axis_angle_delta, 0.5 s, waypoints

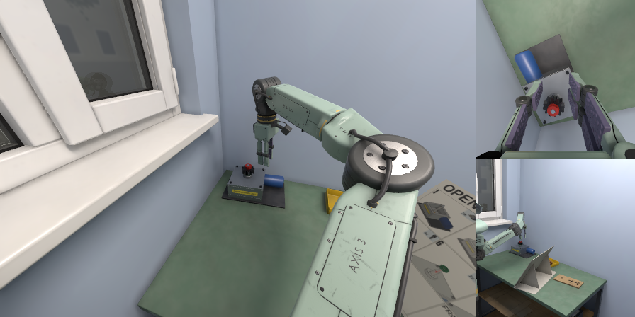R 793 84 217, 5 -8 -100, -95 31 -7, 40. Base. Camera 242 27 538, 82 26 -51, 30 -95 0

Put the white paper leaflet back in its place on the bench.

position: -4.8 -9.5 3.5; rotation: -0.32 -0.22 0.92 19.8
base: 0.0 0.0 0.0
